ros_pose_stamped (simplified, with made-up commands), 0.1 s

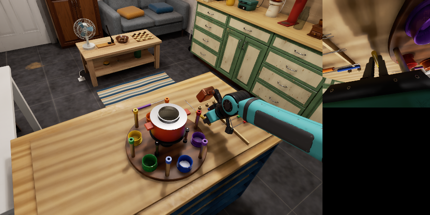R 614 -72 57, 49 -3 -87, 7 100 0, 12. Camera 223 486 726, 59 -43 -68, -57 -82 3
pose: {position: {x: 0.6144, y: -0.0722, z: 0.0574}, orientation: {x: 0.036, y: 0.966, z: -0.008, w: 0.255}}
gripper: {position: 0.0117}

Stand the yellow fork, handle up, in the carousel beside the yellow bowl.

pose: {position: {x: 0.6097, y: -0.0565, z: 0.1168}, orientation: {x: 0.071, y: 0.971, z: -0.017, w: 0.229}}
gripper: {position: 0.0000}
